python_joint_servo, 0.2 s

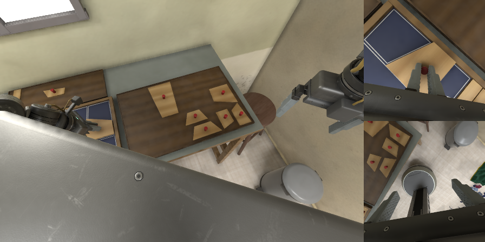R joints 132 32 -115 139 -62 22 -160, 370 -210 327, 0 0 -100, -8 -100 0, 110. L joints 74 95 -128 130 -16 -27 -106, 283 449 48, 37 -16 -91, -41 -91 -1, 15. Torso joints 792. Base. Camera 111 19 668, 44 14 -89, 30 -95 0
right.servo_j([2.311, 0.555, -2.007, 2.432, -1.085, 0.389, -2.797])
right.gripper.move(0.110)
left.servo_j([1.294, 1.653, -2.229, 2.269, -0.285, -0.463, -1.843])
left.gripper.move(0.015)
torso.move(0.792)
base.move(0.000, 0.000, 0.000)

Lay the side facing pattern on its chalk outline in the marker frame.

left.servo_j([1.279, 1.638, -2.247, 2.255, -0.248, -0.464, -1.857])
left.gripper.move(0.009)
